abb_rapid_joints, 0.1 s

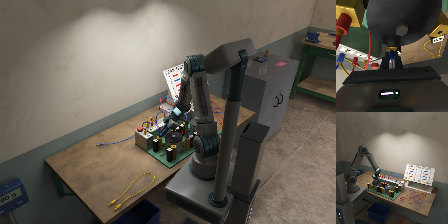R joints 36 23 -6 135 -113 -42 32, 411 -135 126, 41 42 -81, -73 68 -1, 13. Torso joints 584. Base. Camera -320 988 1094, 45 -73 -52, -85 -53 1
MoveAbsJ [36.2,23.2,-5.6,135.4,-113.2,-42.1,32.4], vmax, fine, tool0;
g_MoveTo 12.5;
Set_torso [583.7];
Set_base [0.0,0.0,0.0];

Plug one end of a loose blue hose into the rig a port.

MoveAbsJ [36.4,25.3,-5.1,135.4,-111.2,-40.8,30.0], vmax, fine, tool0;
g_MoveTo 0.0;
Set_base [-0.1,-0.1,0.0];
